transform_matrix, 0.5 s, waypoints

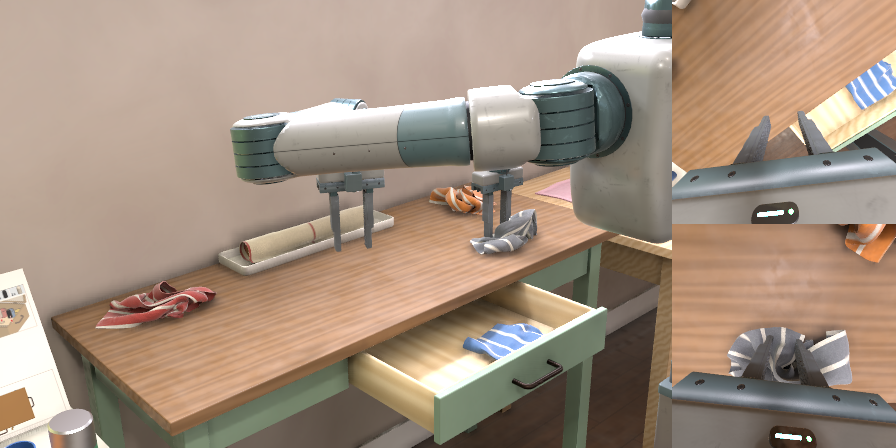R 644 -340 881, 0 0 -100, -19 -98 1, 40. L 563 211 1028, -1 0 -100, -51 -86 1, 51. Base. Camera -589 1182 1622, 73 -59 -34, -64 -77 -4
right matrix: 0.982 -0.191 -0.002 0.644 -0.191 -0.982 -0.005 -0.340 -0.001 0.005 -1.000 0.881; gripper: 0.040
left matrix: 0.862 -0.507 -0.005 0.563 -0.507 -0.862 -0.005 0.211 -0.002 0.007 -1.000 1.028; gripper: 0.051
base: 0.000 0.000 0.000

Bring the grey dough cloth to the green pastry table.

right matrix: 0.982 -0.191 -0.001 0.643 -0.191 -0.981 -0.005 -0.340 0.000 0.005 -1.000 0.877
